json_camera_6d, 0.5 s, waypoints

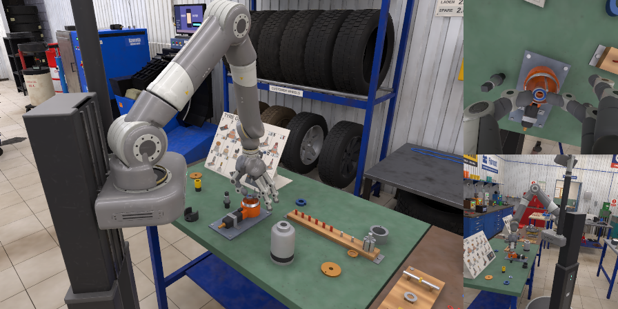R 72 160 1281, 2 91 41, 86 20 -47, 20, tips 0 -24 158, 30 94 176, 0 19 160, -30 95 176. Base. Camera 752, -2 -91 -40
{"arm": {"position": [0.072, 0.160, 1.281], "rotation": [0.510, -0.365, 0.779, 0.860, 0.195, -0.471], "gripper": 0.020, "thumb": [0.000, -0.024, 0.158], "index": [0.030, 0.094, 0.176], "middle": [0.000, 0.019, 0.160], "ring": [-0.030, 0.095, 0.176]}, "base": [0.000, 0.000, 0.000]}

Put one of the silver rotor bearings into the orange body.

{"arm": {"position": [0.073, 0.163, 1.280], "rotation": [0.509, -0.362, 0.781, 0.860, 0.192, -0.472], "gripper": 0.005, "thumb": [0.000, -0.019, 0.156], "index": [0.030, 0.094, 0.176], "middle": [0.000, 0.011, 0.157], "ring": [-0.030, 0.095, 0.176]}, "base": [0.000, 0.000, 0.000]}
